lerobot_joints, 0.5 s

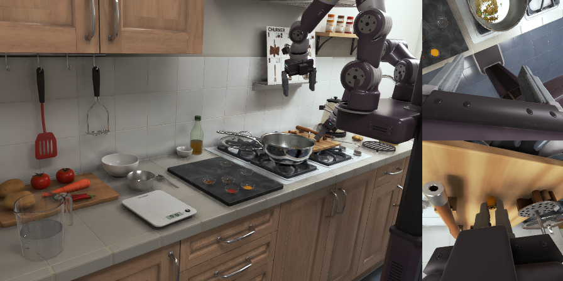R joints 28 63 25 78 105 25 28, 522 -332 81, 48 21 -85, -39 92 1, 14. L joints 10 -3 9 136 31 41 118, 318 158 393, 9 -32 -94, -49 -84 23, 94. Torso joints 975. Base. Camera -563 1348 603, 72 -63 -29, -64 -77 6
{"right_j1.pos": 28.2, "right_j2.pos": 62.5, "right_j3.pos": 24.9, "right_j4.pos": 78.4, "right_j5.pos": 104.5, "right_j6.pos": 25.2, "right_j7.pos": 27.7, "right_grip.pos": 15, "left_j1.pos": 9.9, "left_j2.pos": -2.9, "left_j3.pos": 8.5, "left_j4.pos": 135.5, "left_j5.pos": 30.5, "left_j6.pos": 40.5, "left_j7.pos": 117.6, "left_grip.pos": 100, "t1.pos": 974.8, "forward.pos": 0.0, "left.pos": 0.0, "turn_left.pos": 0.0}

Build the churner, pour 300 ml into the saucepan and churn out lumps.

{"right_j1.pos": 27.0, "right_j2.pos": 54.7, "right_j3.pos": 25.3, "right_j4.pos": 84.8, "right_j5.pos": 103.9, "right_j6.pos": 24.6, "right_j7.pos": 29.7, "right_grip.pos": 9, "left_j1.pos": 10.0, "left_j2.pos": -2.9, "left_j3.pos": 8.5, "left_j4.pos": 135.6, "left_j5.pos": 30.5, "left_j6.pos": 40.6, "left_j7.pos": 117.5, "left_grip.pos": 100, "t1.pos": 974.8, "forward.pos": 0.2, "left.pos": 0.2, "turn_left.pos": 0.0}
